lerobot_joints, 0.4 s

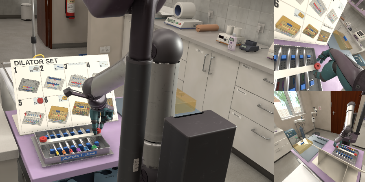R joints -16 3 -3 123 -47 41 86, 449 12 62, -1 0 -100, 78 -63 0, 35, tips 15 22 124, 23 71 126, 6 72 126, -10 40 65, -22 40 58. Torso joints 610. Base. Camera -612 480 679, 80 -47 -36, -48 -87 8
{"j1.pos": -16.5, "j2.pos": 2.8, "j3.pos": -2.7, "j4.pos": 123.0, "j5.pos": -47.5, "j6.pos": 40.6, "j7.pos": 86.2, "grip.pos": 36, "thumb_x.pos": 15.2, "thumb_y.pos": 22.0, "thumb_z.pos": 124.4, "index_x.pos": 23.4, "index_y.pos": 71.4, "index_z.pos": 125.7, "middle_x.pos": 6.0, "middle_y.pos": 71.9, "middle_z.pos": 125.6, "ring_x.pos": -9.7, "ring_y.pos": 40.5, "ring_z.pos": 65.4, "little_x.pos": -21.7, "little_y.pos": 39.6, "little_z.pos": 58.3, "t1.pos": 609.7, "forward.pos": 0.0, "left.pos": 0.0, "turn_left.pos": 0.0}

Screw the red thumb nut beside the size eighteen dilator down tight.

{"j1.pos": -11.1, "j2.pos": -1.1, "j3.pos": -9.2, "j4.pos": 126.6, "j5.pos": -19.6, "j6.pos": 18.9, "j7.pos": 26.8, "grip.pos": 36, "thumb_x.pos": 15.2, "thumb_y.pos": 21.7, "thumb_z.pos": 124.4, "index_x.pos": 23.4, "index_y.pos": 71.3, "index_z.pos": 125.7, "middle_x.pos": 6.0, "middle_y.pos": 72.5, "middle_z.pos": 125.6, "ring_x.pos": -9.7, "ring_y.pos": 40.5, "ring_z.pos": 65.5, "little_x.pos": -20.7, "little_y.pos": 39.6, "little_z.pos": 59.3, "t1.pos": 609.7, "forward.pos": 0.0, "left.pos": 0.0, "turn_left.pos": 0.0}
